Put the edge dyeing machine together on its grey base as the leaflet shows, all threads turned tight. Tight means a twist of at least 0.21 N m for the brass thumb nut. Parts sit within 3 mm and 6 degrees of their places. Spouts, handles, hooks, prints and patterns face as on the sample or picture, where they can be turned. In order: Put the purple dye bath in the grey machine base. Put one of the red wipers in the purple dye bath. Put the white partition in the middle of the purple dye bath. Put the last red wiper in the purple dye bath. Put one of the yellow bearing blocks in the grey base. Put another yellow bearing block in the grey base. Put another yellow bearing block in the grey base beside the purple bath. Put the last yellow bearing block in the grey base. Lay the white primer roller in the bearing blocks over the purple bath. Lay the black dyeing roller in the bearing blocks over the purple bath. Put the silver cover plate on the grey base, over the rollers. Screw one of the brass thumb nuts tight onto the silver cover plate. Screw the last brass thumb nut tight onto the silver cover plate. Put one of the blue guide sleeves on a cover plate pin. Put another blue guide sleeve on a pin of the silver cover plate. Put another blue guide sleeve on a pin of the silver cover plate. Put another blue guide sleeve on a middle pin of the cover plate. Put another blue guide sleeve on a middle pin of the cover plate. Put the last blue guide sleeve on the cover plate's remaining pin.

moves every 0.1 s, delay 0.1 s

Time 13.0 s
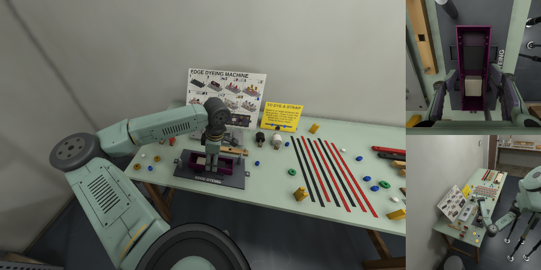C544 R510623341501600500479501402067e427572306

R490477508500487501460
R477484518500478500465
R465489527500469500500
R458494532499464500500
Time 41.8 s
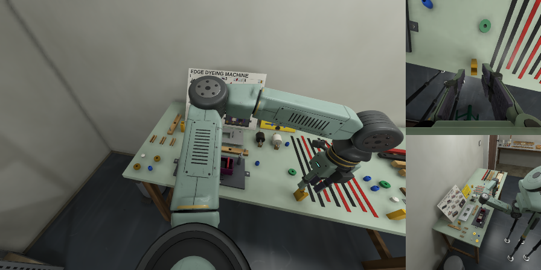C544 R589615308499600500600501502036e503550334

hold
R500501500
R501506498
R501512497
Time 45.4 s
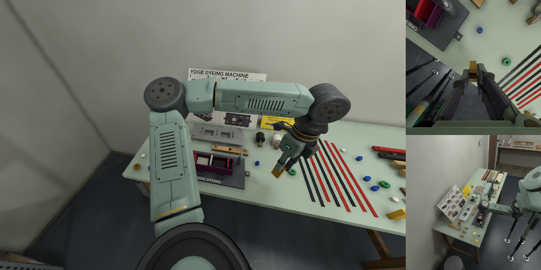C544 R566605323501600500587500549015e475549331

R463488522500482500500
R463489522500482501500
R464490523500482501500
R463492523500481500500
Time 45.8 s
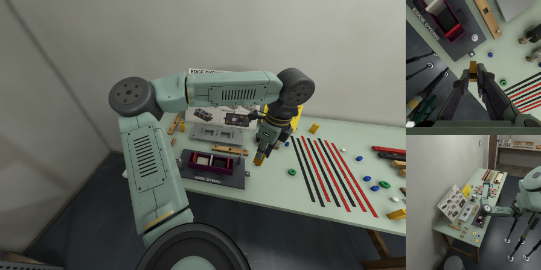C544 R550600332501600500571500571015e460547325

R463494523500482500500e472501483
R463498523500482501500e474503484
R464503523500482501500e477503485
R466511521500482501500e478505486
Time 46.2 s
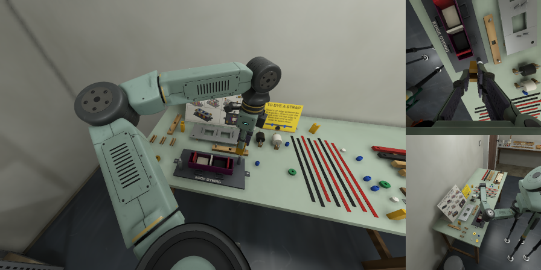C544 R534597342501600500549500587015e448546317

R471519518501483500500
R482523511501486500500
R492522505500490501500
R498517501500494500500
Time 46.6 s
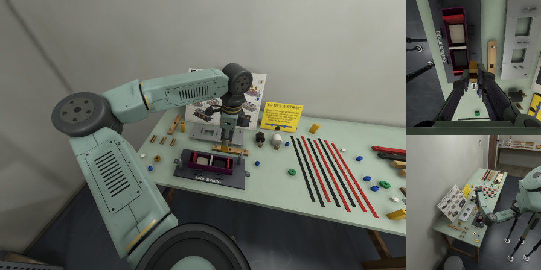C544 R522605350500600500524500597015e440550312

R500511500
R500506500
R500502500
hold
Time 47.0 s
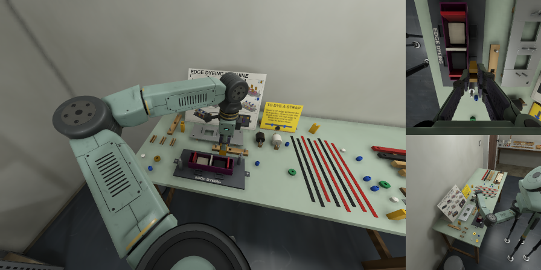C544 R522610350501600500521500598015e439551313

hold
R500508502495500499500
R500516504491500498500
R500520505491500498500
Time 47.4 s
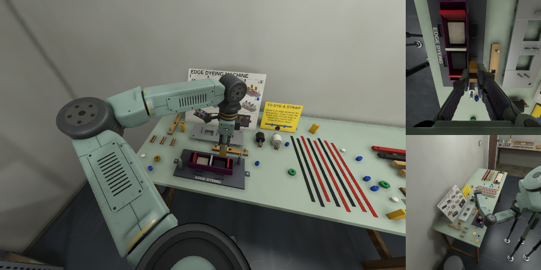C544 R522612351501600495521504598015e439553313

R500518504493500498500
R500513502
R499507501499500499500
R499503500501501500500
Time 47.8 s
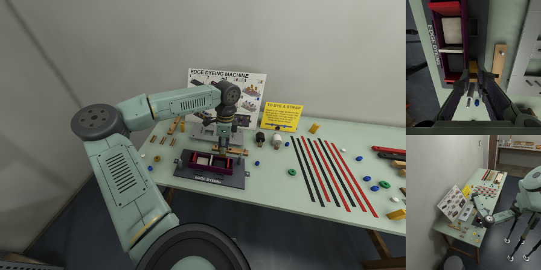C544 R522619352504599487521512597015e440558316

R499502500503500501500
R500502498506500502500
R501502495509500503500
R502503495508500502500
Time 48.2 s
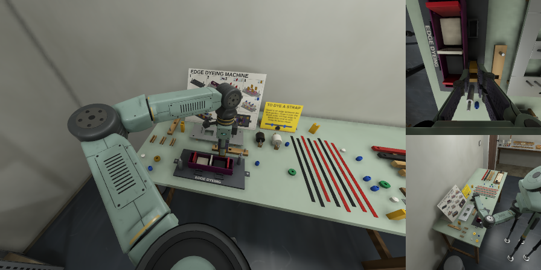C544 R521620351502600493521506598015e439558315

R502505497505500501500
hold
R500501499
hold
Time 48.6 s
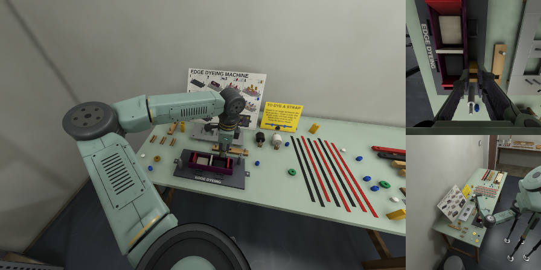C544 R522621350500600500521500598015e439556314

hold
R500500500500500500510
R500500500500500500508
hold
hold
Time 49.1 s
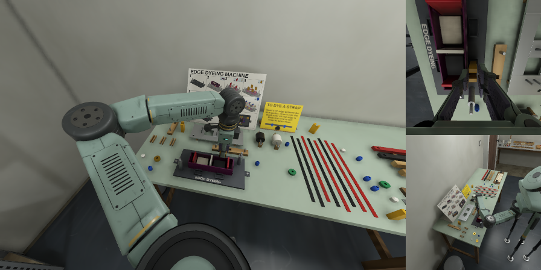C544 R522621350500600500521500598022e439556314

R500498500
R500490500
R499481501500501501513
R493479507500507501500e499497498
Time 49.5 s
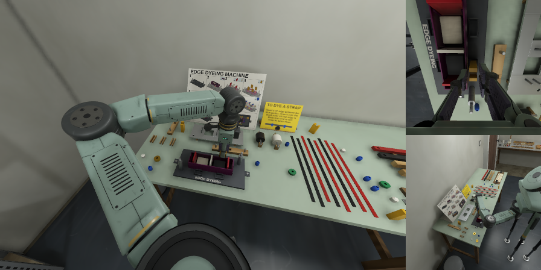C544 R522618350500600500521500598023e439554314

R486482515500515500500
R476488526500522500500
R469493534500527500500
R465496538500529500500
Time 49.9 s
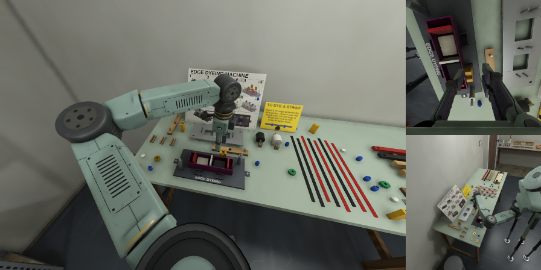C544 R516612356500600500540500592036e437555312

R463498539500530500500
R463499538500530500500
R464499538501530500500
R464499539501530501500
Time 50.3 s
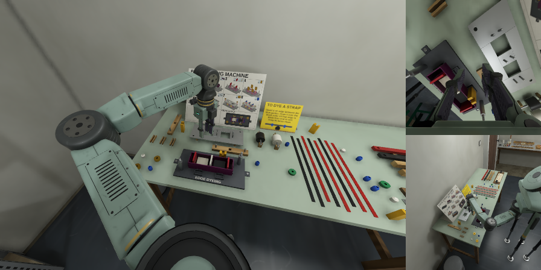C544 R501610373501600499575500566036e435560312

R463498540501530501500
R464499539501530501500
R464499539501530500500
R467502537501529500500
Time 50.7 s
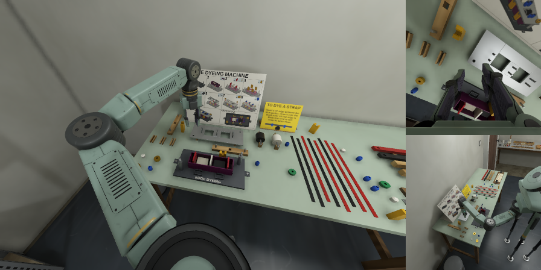C544 R485610389500600499596500528036e436563314

R470506533501526501500
R480511522501519501500
R491514511501512501500
R497510505
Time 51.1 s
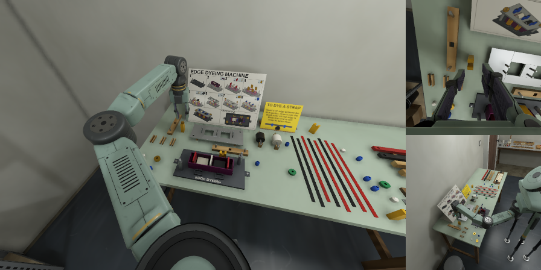C544 R473612402501600499600499492036e441565319

hold
R500499500501500500500
hold
R500501500
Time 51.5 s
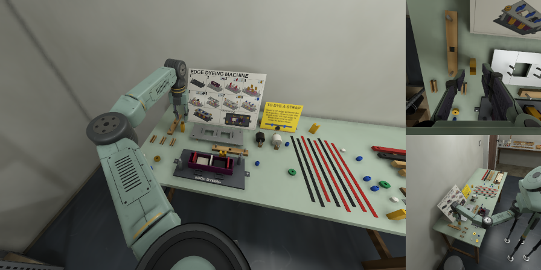C544 R472615403500600500599500487036e441567320

R500506500
R499512499
R499515499
R500515499
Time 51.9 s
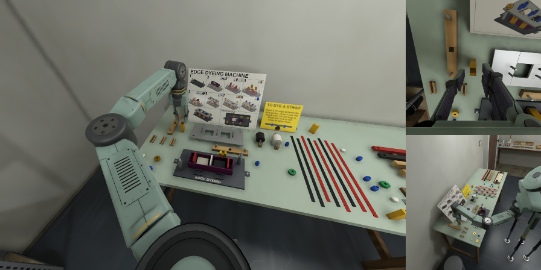C544 R472617403500600500599500487036e441568319

R500513500
R500511500
R500507500
hold
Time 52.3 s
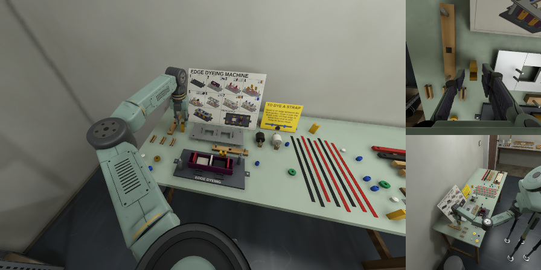C544 R472623403500600500599500487036e440571319

hold
R501500500500500500464
hold
R500500500
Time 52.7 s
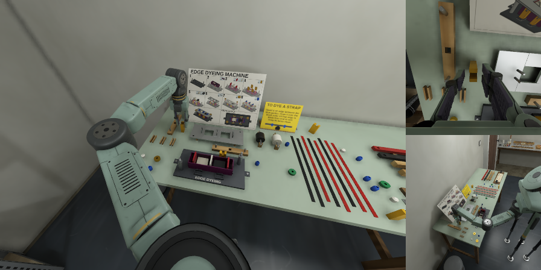C544 R472624403500600500599500487035e440571319

hold
hold
hold
hold
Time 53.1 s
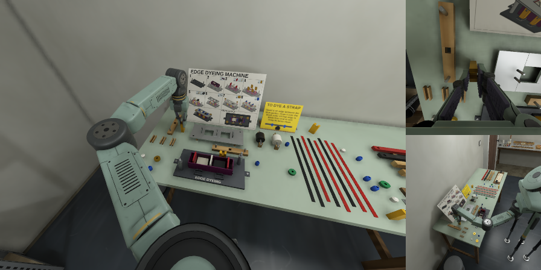C544 R472624403500600500599500487016e440571319

hold
hold
hold
R501490499500497500500
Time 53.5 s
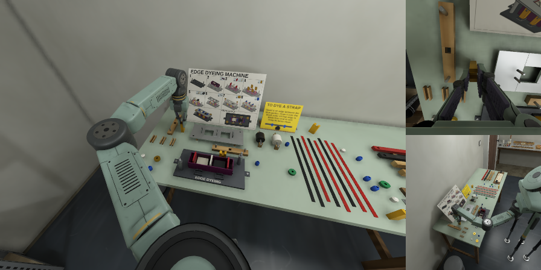C544 R472624403500600500599500487015e440571319

R503481496500492500500
R509476484500483500500
R516478472500474500500e487491487
R521482462500467500500
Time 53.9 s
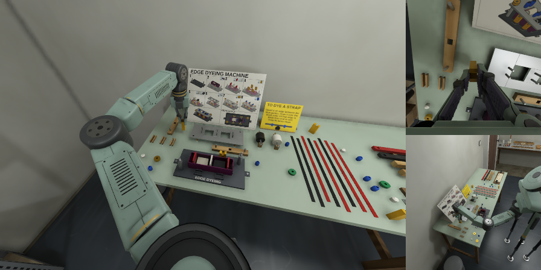C544 R474616399500600501600500505015e439567317

R525485457499463500500
R527487454499462499500
R527488454499462499500
R526488455499462499500
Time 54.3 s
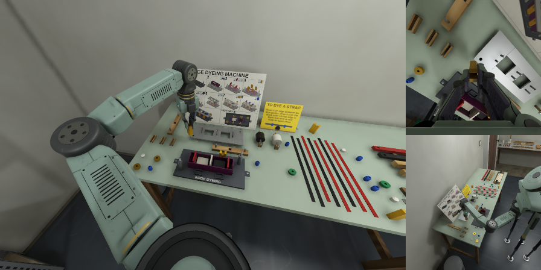C544 R485610380500600501583500555015e431563310

R527488455499462499500
R526490455499463500500
R524494459499466500500
R517502471499474499500e498493494
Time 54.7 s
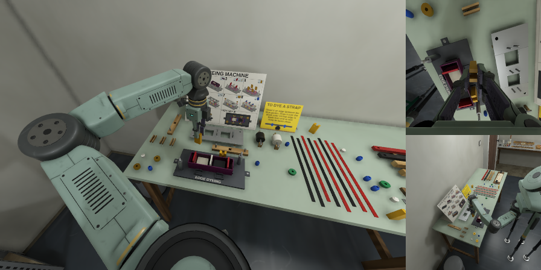C544 R496605361499600501542499591015e428555303

R510509483499482499500
R505511492499491499500
R502510497
hold
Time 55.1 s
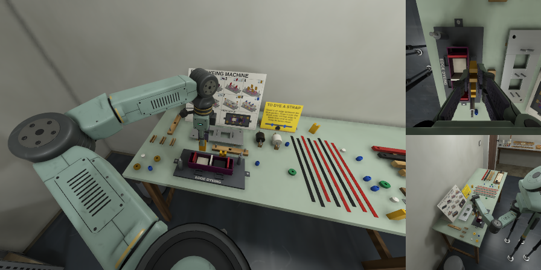C544 R500608354500600500521500598015e427554301

R500502501
hold
hold
R501508502496500503500
